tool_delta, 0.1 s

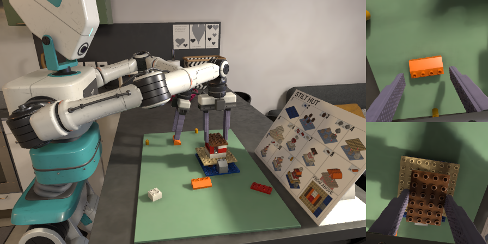R 117 404 858, 1 100 0, 98 -1 20, 63. L -39 460 1032, -21 98 -3, 14 0 -99, 79. Base. Camera 1415, -1 37 93, 100 2 0

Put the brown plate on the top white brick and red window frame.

R499500501501500500513 L500500500
